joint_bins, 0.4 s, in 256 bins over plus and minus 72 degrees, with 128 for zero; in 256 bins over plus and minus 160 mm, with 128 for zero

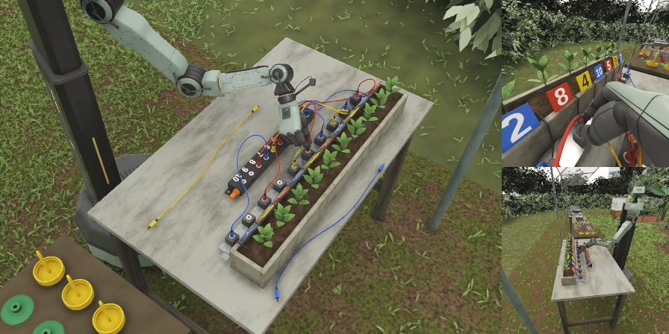R joints 47 38 74 -39 -85 98, 490 -626 881, 32 -40 -86, -77 -63 0, 0, tips 22 45 148, 23 64 149, 8 54 76, -13 51 68. Torso joints 552. Base. Camera -380 -1541 2270, 36 52 -77, 83 -56 0

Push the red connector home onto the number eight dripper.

128 127 128 128 129 128 0 128 129 127 128 127 128 128 128 128 128 128 128 128 128 128 128
